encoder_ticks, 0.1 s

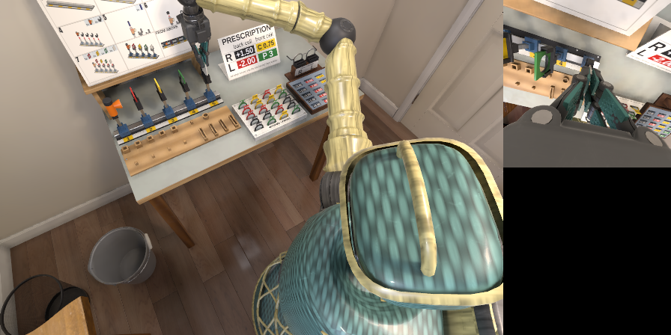R joints 147 75 52 95 106 106 -117, 626 -609 186, 0 1 -100, -71 -70 -1, 3. Torso joints 406. Base. Camera 232 148 817, 14 -49 -86, -97 -26 -1
3723,2898,2639,3128,3249,3256,719,3,406,0,0,2048

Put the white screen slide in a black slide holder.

3718,2905,2634,3136,3243,3246,719,0,406,0,0,2048
